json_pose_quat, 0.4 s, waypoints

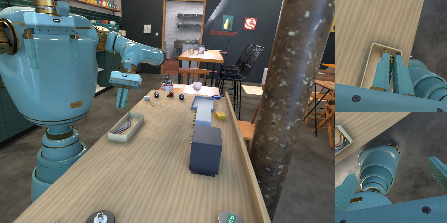R 385 -224 1161, 0 0 -100, 0 -100 0, 110. L 428 -14 991, 13 -48 -87, -92 -38 7, 7. Base. Camera 947 -591 1255, -45 82 -35, 87 50 5
{"right": {"position": [0.385, -0.224, 1.161], "rotation": [0.000, 1.000, 0.000, 0.001], "gripper": 0.110}, "left": {"position": [0.428, -0.014, 0.991], "rotation": [0.170, 0.809, -0.528, 0.195], "gripper": 0.007}, "base": [0.000, 0.000, 0.000]}

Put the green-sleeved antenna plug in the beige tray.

{"left": {"position": [0.436, -0.022, 0.933], "rotation": [0.168, 0.819, -0.504, 0.216], "gripper": 0.005}}
